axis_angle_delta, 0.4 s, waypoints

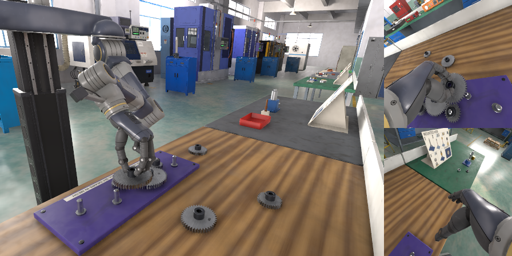R 517 -302 300, 27 20 -94, 34 -93 -10, 96, tips 15 -12 123, 21 106 124, 4 106 125, -13 107 122, -28 104 102. L 545 -6 97, 10 -18 -98, -88 -48 -1, 17, tips 15 -31 124, 23 -63 125, 6 -63 125, -10 -43 56, -22 -42 51. Base. Camera 973 -281 379, -62 71 -33, 74 67 5

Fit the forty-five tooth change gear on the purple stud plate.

right position: 0.0 0.0 0.0; rotation: -0.37 -0.91 0.16 0.1
left position: -1.3 -3.8 -1.0; rotation: -0.13 -0.05 -0.99 2.7; gripper: 0.2; thumb: 0.2 -2.2 -0.8; index: -0.2 1.0 -0.3; middle: 0.0 1.1 -0.5; ring: 0.0 0.0 0.0; little: 0.0 0.0 0.0
base: 0.0 0.0 0.0
